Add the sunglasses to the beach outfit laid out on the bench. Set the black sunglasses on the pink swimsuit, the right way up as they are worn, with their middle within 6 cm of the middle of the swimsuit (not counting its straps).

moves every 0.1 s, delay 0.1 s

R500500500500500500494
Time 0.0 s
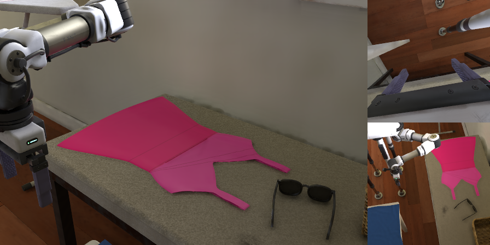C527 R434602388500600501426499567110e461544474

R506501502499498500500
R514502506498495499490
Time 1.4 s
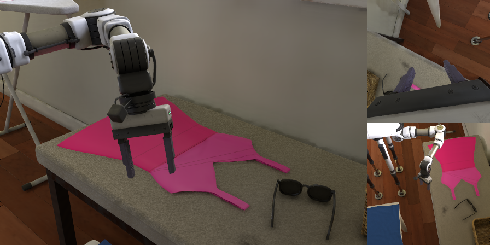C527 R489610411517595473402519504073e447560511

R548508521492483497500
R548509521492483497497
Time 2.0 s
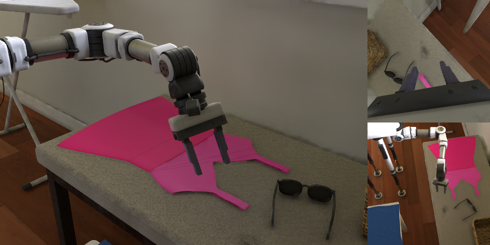C527 R521616425533588466409520464056e444570515

R548510522491483497500
R548510521492483497495
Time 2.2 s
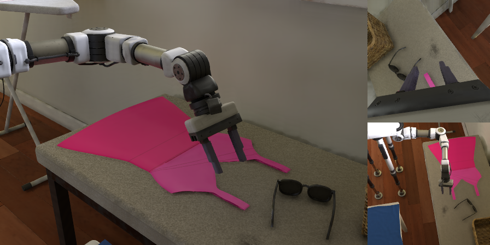C527 R531618430539585465415519451053e444573515

R548511520492484497500
R548511521492484497493
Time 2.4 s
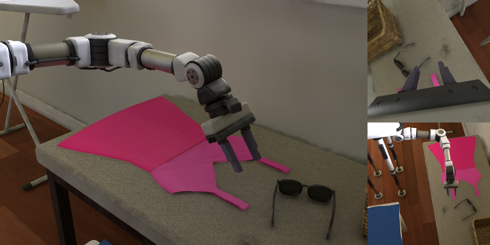C527 R542620435545582465422517440048e445576513

R548512522492483497500
R548513521492483497495
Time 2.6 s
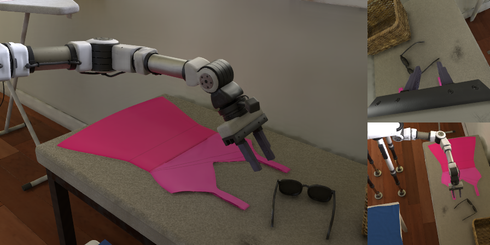C527 R552623440550579466430515430041e447579511

R547515521492483497500
R546516520491483497500
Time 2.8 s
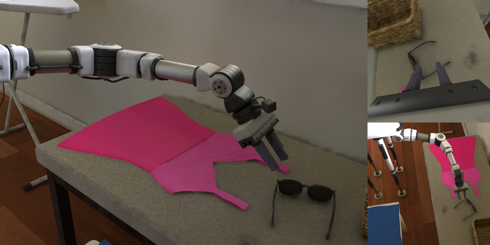C527 R562626445556577468440511421036e449582507

R544518519492483497500
R540521518493484497500
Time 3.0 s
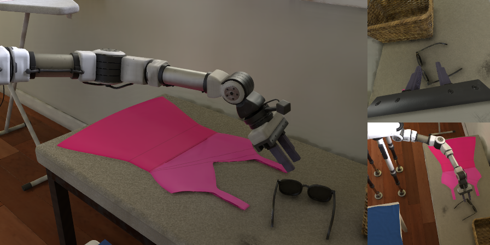C527 R572630450561574471451506413036e452585502

R530520513494487498500
R518517507495491498500
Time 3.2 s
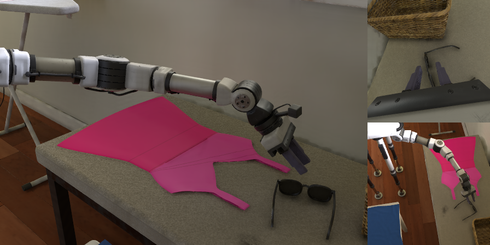C527 R580635454565571474461503408036e455587496

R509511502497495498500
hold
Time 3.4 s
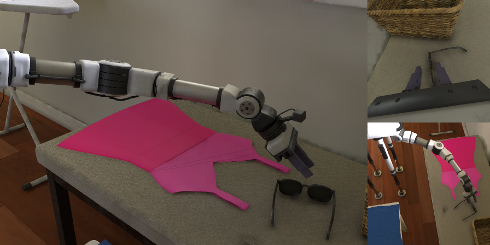C527 R583638455567570476466500406036e456589492

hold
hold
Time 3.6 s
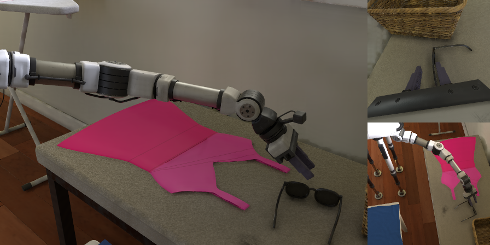C527 R584639455568569476467500406036e456590491

R500499498
R502497494500503500500
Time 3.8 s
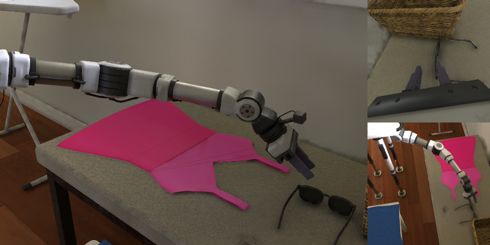C527 R584639455568569476467500406036e456590491

R504494489500507500500
R505492488500507500500
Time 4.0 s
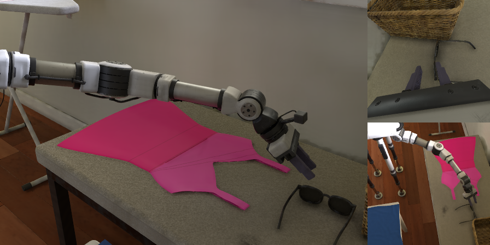C527 R584638453567569474464500407036e457589490

R504493489501506500500
R502496494501504500500
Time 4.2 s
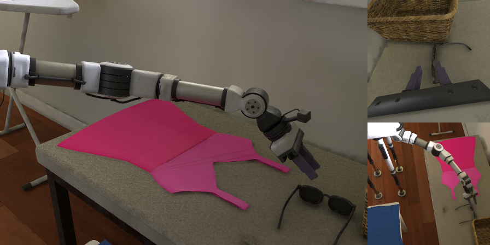C527 R585636450566569470459500409036e458589487

hold
hold
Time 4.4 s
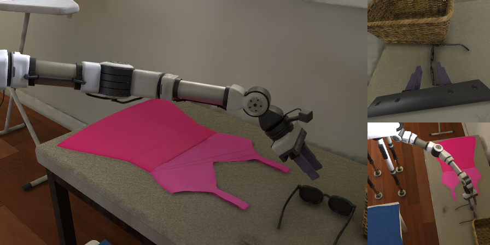C527 R585636449565570469457501410036e459588485

hold
R502504499500501500500
R504510498500502500500
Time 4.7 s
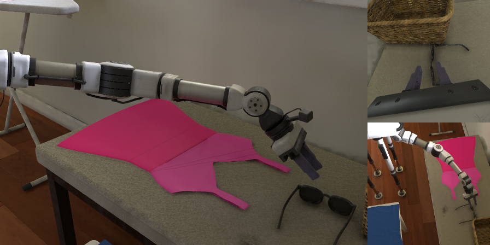C527 R586635449565570469457500410036e459588485

R504514497500503500500
R502515497
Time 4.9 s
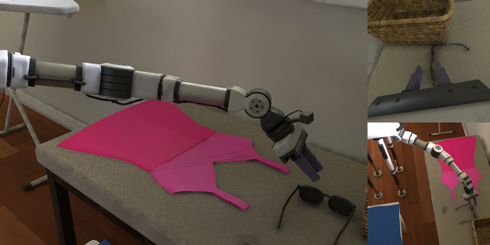C527 R586637449565569468455500410036e460589483

R501516498500502500500
R501518500
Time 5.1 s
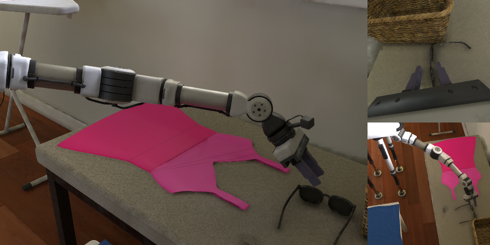C527 R587640448564569467454500411036e460590480

R500519500
R500518500500500500471
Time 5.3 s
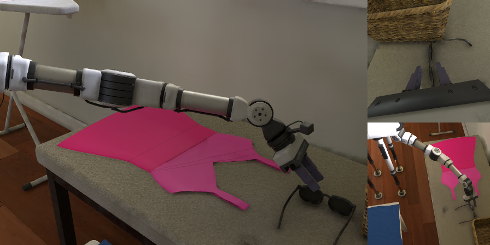C527 R587644448563569466452500412036e461591476

R500516500
R500512500
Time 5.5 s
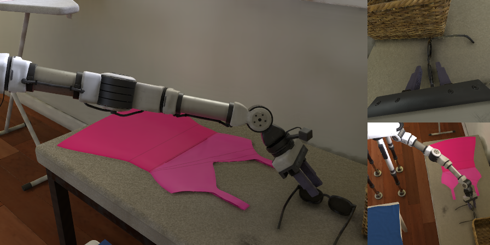C527 R587648448563569466452500412036e461592474

R500506500
R500502500
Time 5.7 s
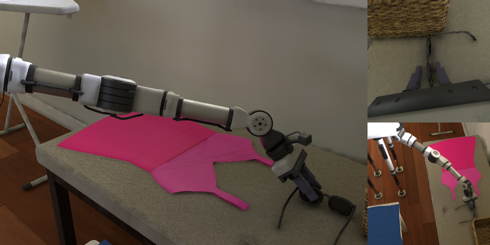C527 R587651448563569466452500412027e461593472

hold
hold
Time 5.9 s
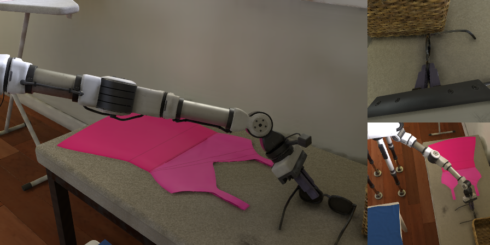C527 R587651448563569466452500412007e461593471

hold
R500500500500500500497
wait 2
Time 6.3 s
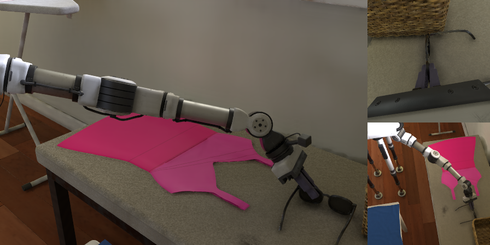C527 R587651448563569466452500412006e461593471

R500494501
R498487502501500500506
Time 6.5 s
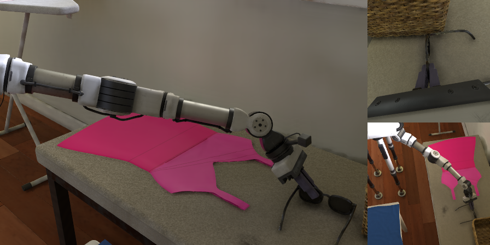C527 R587651448563569465452500412006e461593471

R495479505
R493476506
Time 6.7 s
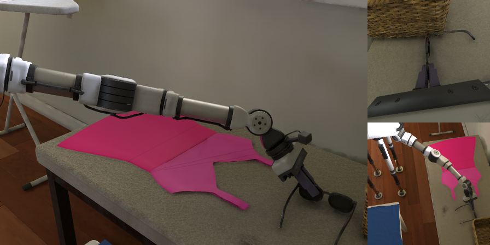C527 R587649449563569466453500412006e461593475

R493480506499500500500
R494487504
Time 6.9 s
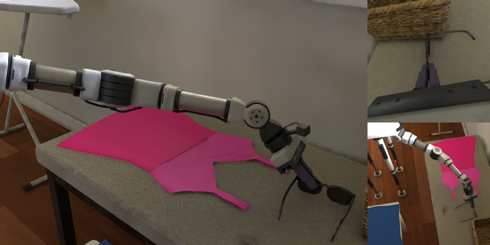C527 R585644450564570467453501412006e459592482

R497494503
hold
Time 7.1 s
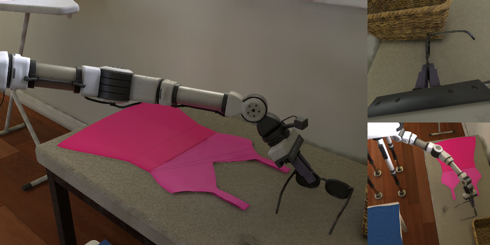C527 R584641451564569466453500412006e458591486

hold
hold
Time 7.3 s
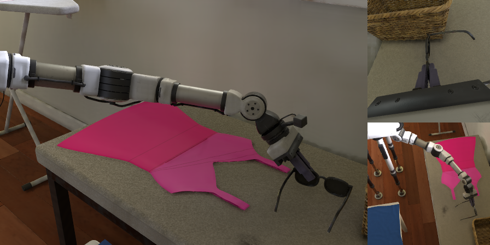C527 R584640451563569466453500412006e458591487

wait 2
R493499506
R484498515
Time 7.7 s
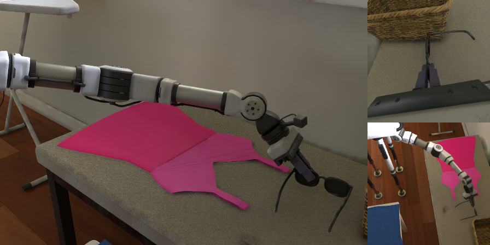C527 R584640451563569466453500412006e458591487

R474497525
R466498531
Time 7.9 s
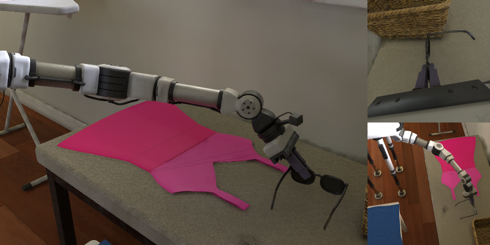C527 R581640455564569466453500412006e455592493

R462498536e465513548
R460498537e463512544
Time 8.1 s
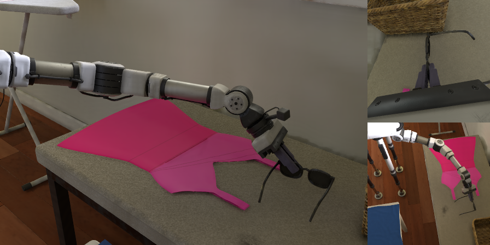C527 R573639461564569467453501412006e449593504

R460497537
R460498538
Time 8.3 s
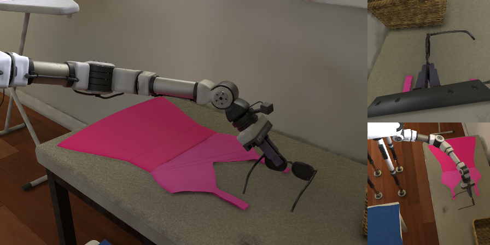C527 R563639471564569467453501412006e436597518

R460499538
R460499538
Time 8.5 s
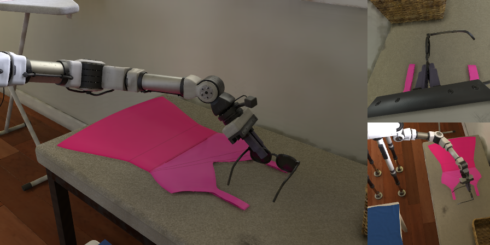C527 R556638477564569467453501412006e431598521

R460499538
R460500538
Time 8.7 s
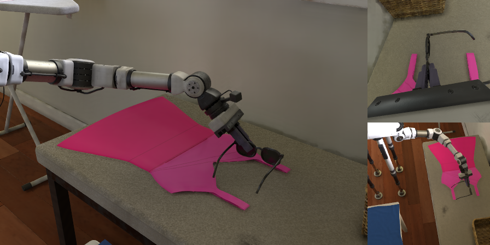C527 R545638487564569467453501412006e418600530

R460500538
R460500538
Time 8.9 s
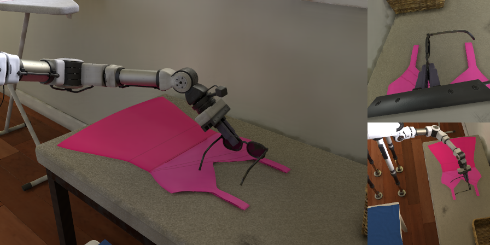C527 R536638495564569466453501412006e408601534

R460500538
R460500538
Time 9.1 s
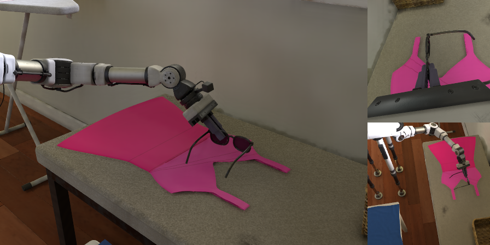C527 R528638503564569466453501412006e398602537

R460501539
R460502539
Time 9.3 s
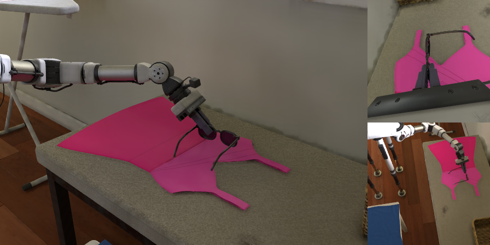C527 R521638509564569466453501412006e394602538

R460503539
R460503538e462507499
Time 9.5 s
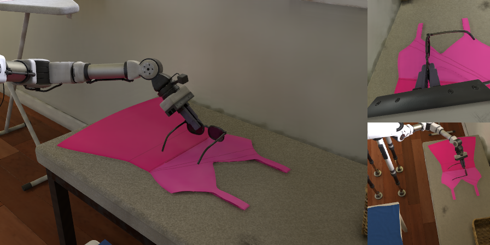C527 R512638518564569466453500412006e385603539

R460504538e465507497
R461505537e467506496
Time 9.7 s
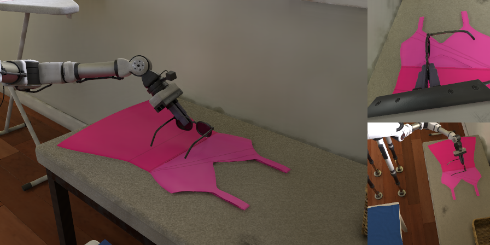C527 R504639526564569466453501412006e376605539

R462509536
R466514532
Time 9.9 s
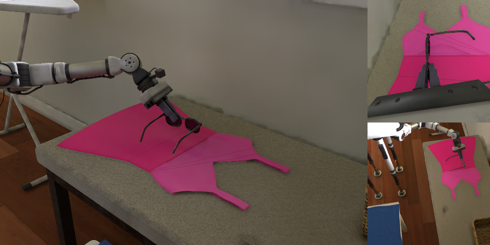C527 R493640536564569466453500412006e365607538

R478519521500500501500
R490521509
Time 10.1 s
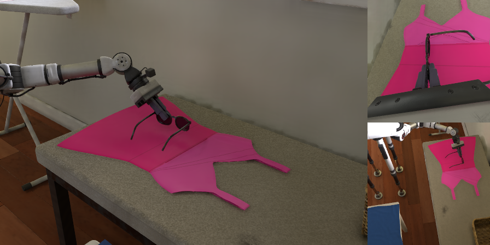C527 R487643541564569466452500412006e363608537

R497518502
R500512501
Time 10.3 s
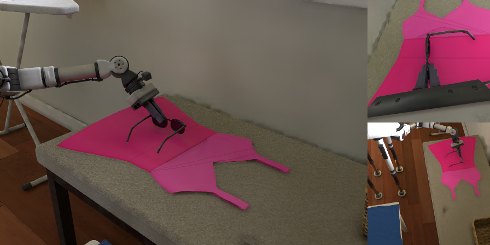C527 R485647543563570466452500412006e362609536

R501506501
R500502500
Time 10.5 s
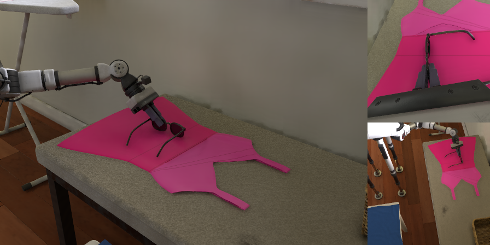C527 R485650543563570466453500412006e362610535

hold
hold
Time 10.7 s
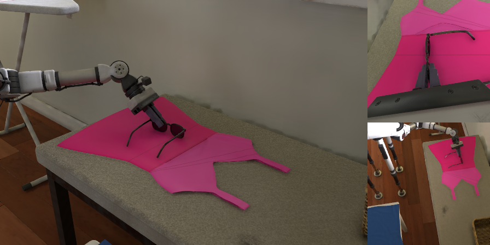C527 R485651543563570466453500412006e362611535

R501501500500500500530
hold
R500500500
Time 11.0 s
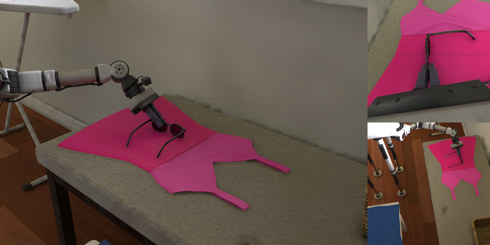C527 R485651543563569466453500412006e362611535

hold
hold
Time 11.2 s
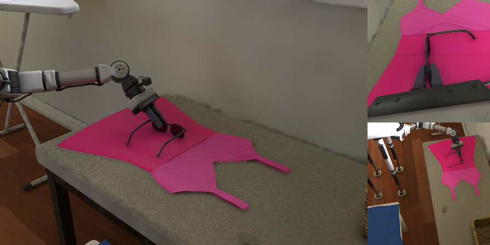C527 R485651543563569466453499412020e362611535

hold
R500498500
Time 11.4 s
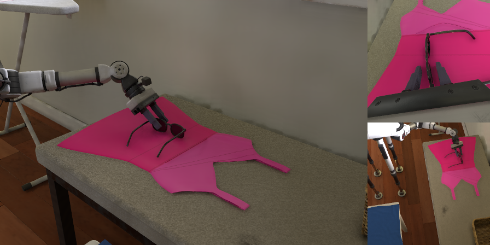C527 R485651543563570466453500412036e362611535

R500490500
R500479500
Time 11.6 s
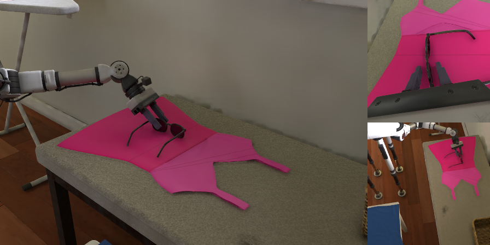C527 R485650543563570466453500412036e362611535

R500466500
R500456500
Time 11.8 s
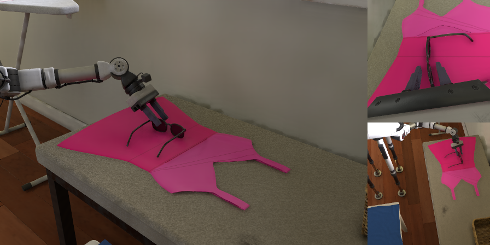C527 R485644543563570466453500412036e361607537

R500452500
R501455500
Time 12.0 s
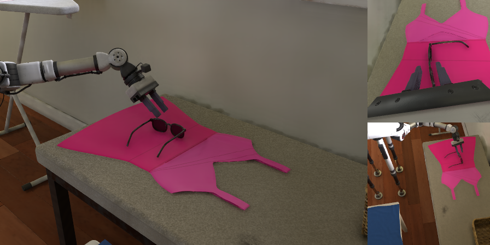C527 R485637543563570466453500412036e361604538

R501465500
R500477500
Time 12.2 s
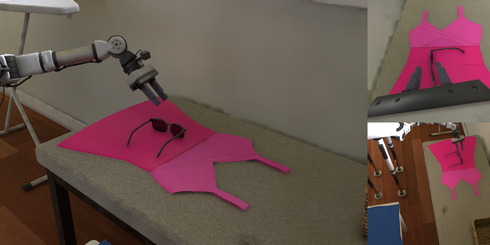C527 R485627543563570466453500412036e361599540

R500489500
R500496500
